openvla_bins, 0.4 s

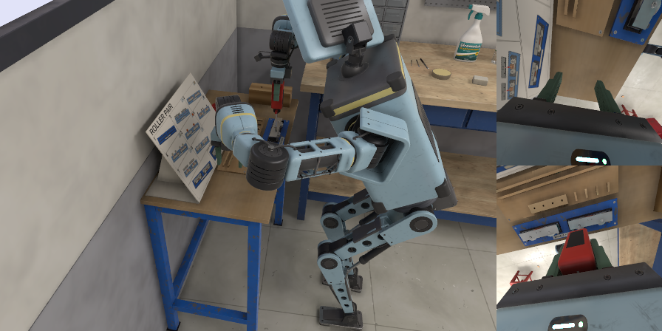R 111 -269 1583, -2 79 61, 22 -59 78, 42. L -61 -12 1391, -1 79 61, 98 13 -16, 62. Base. Camera 951, 1 -79 -61

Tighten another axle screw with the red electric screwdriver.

128 129 129 128 128 128 74 128 128 128 128 128 128 144 128 128 128
